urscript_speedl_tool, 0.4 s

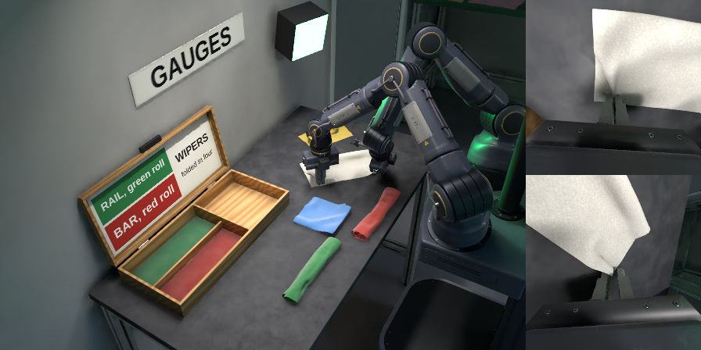R 348 1044 1345, 26 84 48, 40 -55 74, 14. L 125 1053 1298, 0 100 0, 97 0 24, 2. Base. Camera 1068, -4 62 79, 100 7 0

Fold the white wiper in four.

speedl(in_tool([-0.057, 0.024, -0.036, 0.07, 0.00, 0.00]), a=5) # right
rq_move(216) # right
speedl(in_tool([0.000, 0.000, 0.000, 0.00, 0.00, 0.00]), a=5) # left
rq_move(255) # left
set_base([0.000, 0.000, 0.000])
